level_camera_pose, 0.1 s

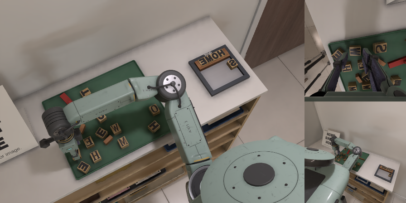R -285 1163 400, 1 100 0, -31 1 95, 41. Base. Camera 1226, -1 89 45, 100 1 0
R429791350501600500469501595041 B500500500

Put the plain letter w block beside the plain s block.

R428791350500600500469500595041
